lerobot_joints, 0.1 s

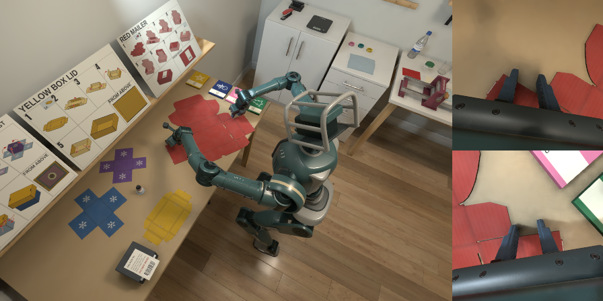R joints 90 52 -92 110 -107 87 -90, 481 -249 814, 23 -14 -96, -53 -85 0, 32. L joints 99 17 -117 61 -96 44 -135, 705 111 817, 58 -9 -81, -16 -99 -1, 32. Torso joints 255. Base. Camera 102 705 1957, 22 -51 -83, -88 -48 6
{"right_j1.pos": 89.6, "right_j2.pos": 52.2, "right_j3.pos": -92.4, "right_j4.pos": 109.9, "right_j5.pos": -107.2, "right_j6.pos": 87.4, "right_j7.pos": -89.8, "right_grip.pos": 29, "left_j1.pos": 98.6, "left_j2.pos": 16.6, "left_j3.pos": -116.9, "left_j4.pos": 61.5, "left_j5.pos": -96.5, "left_j6.pos": 44.3, "left_j7.pos": -135.2, "left_grip.pos": 29, "t1.pos": 255.0, "forward.pos": 0.0, "left.pos": 0.0, "turn_left.pos": 0.0}

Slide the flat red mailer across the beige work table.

{"right_j1.pos": 89.4, "right_j2.pos": 52.7, "right_j3.pos": -92.4, "right_j4.pos": 110.6, "right_j5.pos": -106.7, "right_j6.pos": 86.9, "right_j7.pos": -92.6, "right_grip.pos": 29, "left_j1.pos": 100.2, "left_j2.pos": 19.4, "left_j3.pos": -117.6, "left_j4.pos": 66.8, "left_j5.pos": -96.7, "left_j6.pos": 46.2, "left_j7.pos": -132.5, "left_grip.pos": 29, "t1.pos": 254.7, "forward.pos": -0.2, "left.pos": 0.1, "turn_left.pos": 0.0}
